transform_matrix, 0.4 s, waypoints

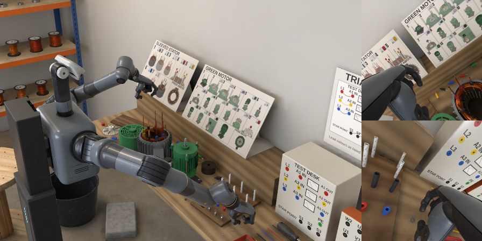R 575 -513 24, -1 0 -100, 95 -32 -1, 8, tips 17 29 108, 25 63 109, 6 44 75, -13 40 66. L 547 260 289, -1 0 -100, -99 -11 1, 28, tips 17 -16 108, 27 -78 109, 6 -44 75, -13 -40 66. Base. Camera -402 -1595 1292, 46 74 -48, 85 -53 0
right matrix: 0.323 0.946 -0.006 0.575 0.946 -0.323 -0.001 -0.513 -0.003 -0.005 -1.000 0.024; gripper: 0.008; thumb: 0.017 0.029 0.108; index: 0.025 0.063 0.109; middle: 0.006 0.044 0.075; ring: -0.013 0.040 0.066
left matrix: 0.106 -0.994 -0.005 0.547 -0.994 -0.106 0.000 0.260 0.000 0.005 -1.000 0.289; gripper: 0.028; thumb: 0.017 -0.016 0.108; index: 0.027 -0.078 0.109; middle: 0.006 -0.044 0.075; ring: -0.013 -0.040 0.066
base: 0.000 0.000 0.000

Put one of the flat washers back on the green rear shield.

right matrix: 0.323 0.946 -0.004 0.577 0.946 -0.323 -0.002 -0.508 -0.003 -0.003 -1.000 -0.003; gripper: 0.007; middle: 0.006 0.044 0.074
left matrix: 0.106 -0.994 -0.005 0.546 -0.994 -0.106 0.000 0.260 0.000 0.005 -1.000 0.289; gripper: 0.029; middle: 0.006 -0.044 0.074; ring: -0.013 -0.041 0.066
